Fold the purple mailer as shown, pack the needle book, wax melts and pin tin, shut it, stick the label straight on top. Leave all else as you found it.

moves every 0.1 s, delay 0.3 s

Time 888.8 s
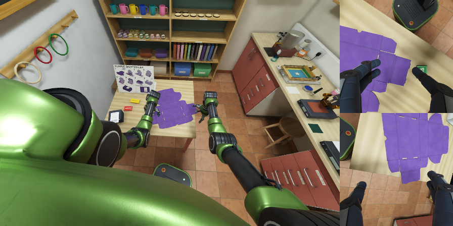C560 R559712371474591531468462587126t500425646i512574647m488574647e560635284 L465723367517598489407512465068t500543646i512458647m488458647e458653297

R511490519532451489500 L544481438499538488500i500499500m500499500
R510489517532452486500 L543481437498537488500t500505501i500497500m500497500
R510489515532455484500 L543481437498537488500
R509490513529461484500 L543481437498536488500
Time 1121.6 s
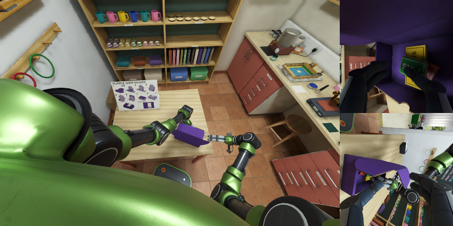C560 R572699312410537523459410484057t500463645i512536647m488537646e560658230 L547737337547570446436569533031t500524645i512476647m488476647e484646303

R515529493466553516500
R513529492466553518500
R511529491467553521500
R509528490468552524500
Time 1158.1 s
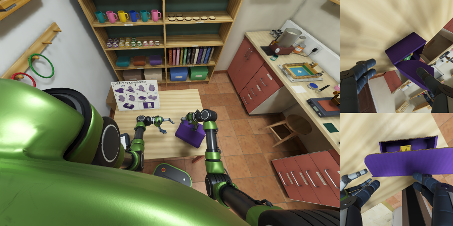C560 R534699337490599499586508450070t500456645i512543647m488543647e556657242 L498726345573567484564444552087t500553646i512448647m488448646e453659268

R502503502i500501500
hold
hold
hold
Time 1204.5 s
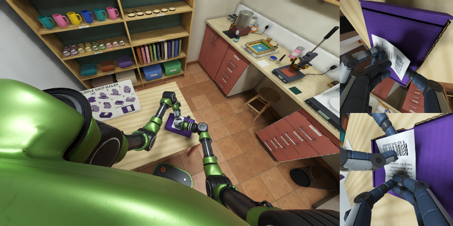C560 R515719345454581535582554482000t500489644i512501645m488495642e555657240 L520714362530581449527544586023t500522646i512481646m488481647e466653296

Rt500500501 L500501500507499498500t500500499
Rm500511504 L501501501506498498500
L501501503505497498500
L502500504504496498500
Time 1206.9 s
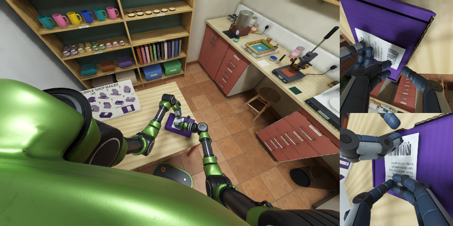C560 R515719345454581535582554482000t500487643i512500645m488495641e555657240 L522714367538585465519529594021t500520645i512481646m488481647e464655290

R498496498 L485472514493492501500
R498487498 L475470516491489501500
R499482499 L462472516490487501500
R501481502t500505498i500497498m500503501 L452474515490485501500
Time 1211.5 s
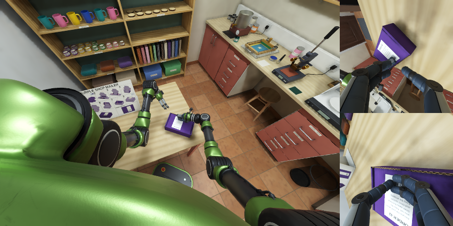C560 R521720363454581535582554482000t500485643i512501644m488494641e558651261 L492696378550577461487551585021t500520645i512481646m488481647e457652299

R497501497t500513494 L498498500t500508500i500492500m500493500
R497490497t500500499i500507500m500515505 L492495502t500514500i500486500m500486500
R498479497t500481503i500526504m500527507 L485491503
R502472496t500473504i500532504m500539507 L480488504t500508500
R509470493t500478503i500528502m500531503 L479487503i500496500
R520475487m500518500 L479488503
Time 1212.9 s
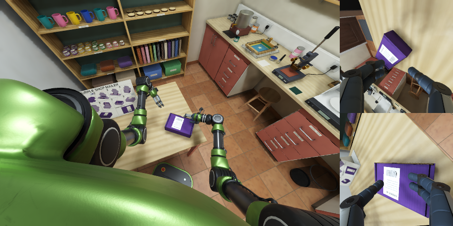C560 R539704353453581536582555482052t500464645i512533646m488534646e561656246 L482690380551577461488551585050t500534645i512467646m488467647e454651301

R539486479
R524492487
R511496493
hold
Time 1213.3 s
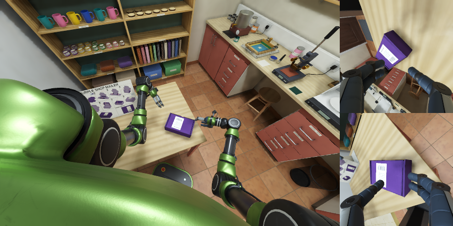C560 R558697343453581536582555482051t500465645i512533647m488534646e564657241 L482690380551577461488551585050t500534645i512467646m488467647e454651301

hold
hold
hold
hold
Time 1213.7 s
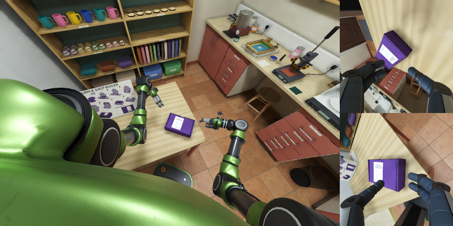C560 R564695340453581535582555482051t500465645i512533647m488534646e565657240 L482690380550577461488551585050t500534645i512467646m488467647e454651301

L500499498
hold
hold
hold
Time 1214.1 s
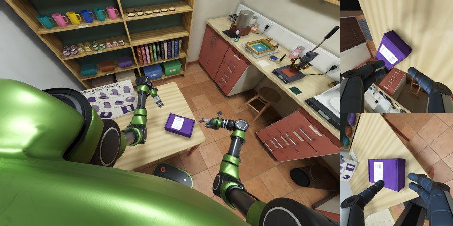C560 R564695340453581535582555482051t500465645i512533647m488534646e565657240 L482690380550577461488551585050t500534645i512467646m488467647e454651301

hold
hold
hold
hold
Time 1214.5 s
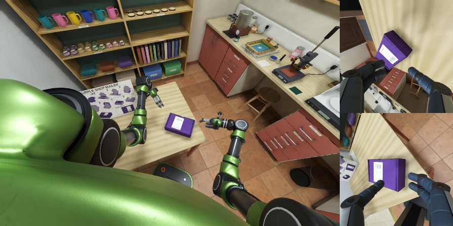C560 R564695340453581535582555482051t500465645i512533647m488534646e565657240 L482690380550577461487551585050t500534645i512467646m488467647e454651301

done
